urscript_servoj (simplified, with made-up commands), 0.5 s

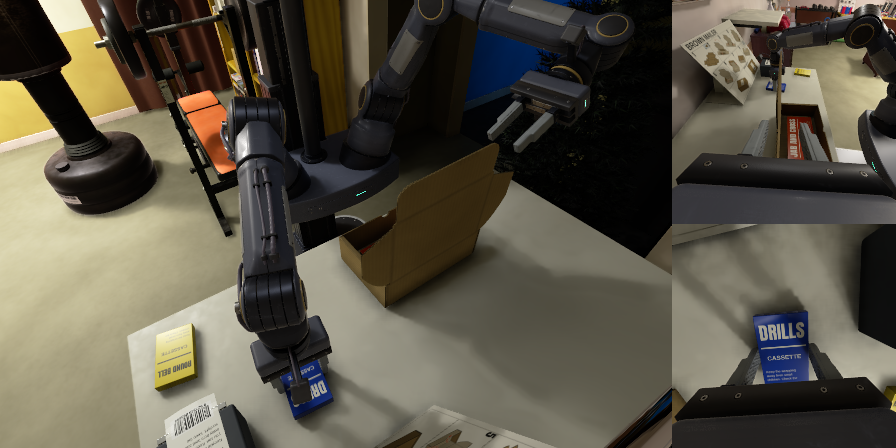R joints -8 58 -39 50 14 74 -14, 635 -307 22, 0 0 -100, -4 -100 0, 68. L joints -19 34 -48 67 65 100 72, 546 157 280, 8 -88 -47, -100 -8 -3, 44. Torso joints 361. Base. Camera 905 -318 611, -67 26 -69, 44 89 -9
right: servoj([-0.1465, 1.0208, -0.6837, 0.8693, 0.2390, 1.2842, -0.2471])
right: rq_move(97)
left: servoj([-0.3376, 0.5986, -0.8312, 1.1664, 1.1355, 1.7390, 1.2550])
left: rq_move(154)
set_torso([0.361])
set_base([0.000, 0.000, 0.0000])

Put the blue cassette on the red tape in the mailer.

right: servoj([-0.2229, 0.9135, -0.7382, 0.8962, 0.2319, 1.3820, -0.2519])
right: rq_move(108)
left: servoj([-0.3399, 0.5952, -0.8320, 1.1674, 1.1345, 1.7391, 1.2562])
set_base([0.000, 0.000, 0.0006])
